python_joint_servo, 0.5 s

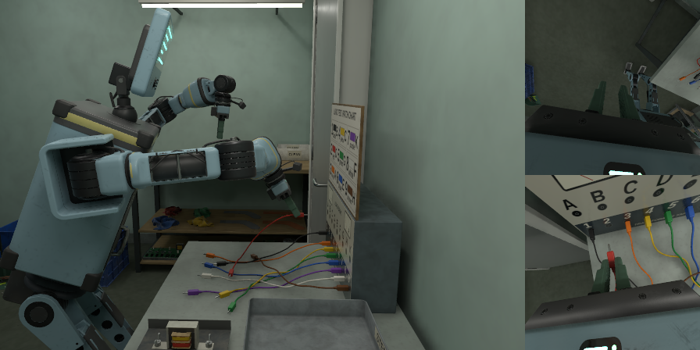R joints 119 9 -100 82 -115 80 -91, 614 -13 138, 51 -11 -85, -20 -98 0, 11. L joints 162 65 -113 97 117 -115 34, 404 413 352, -12 0 -99, 0 -100 0, 24. Torso joints 441. Base. Camera 270 -1216 508, 19 96 -19, 98 -19 0
right.servo_j([2.070, 0.149, -1.748, 1.424, -2.000, 1.390, -1.594])
right.gripper.move(0.011)
left.servo_j([2.824, 1.127, -1.970, 1.695, 2.037, -2.009, 0.586])
left.gripper.move(0.024)
torso.move(0.441)
base.move(0.000, 0.000, 0.000)

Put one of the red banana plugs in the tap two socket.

right.servo_j([1.940, 0.055, -1.793, 1.128, -2.036, 1.248, -1.702])
right.gripper.move(0.000)
left.servo_j([2.824, 1.128, -1.970, 1.695, 2.038, -2.009, 0.586])
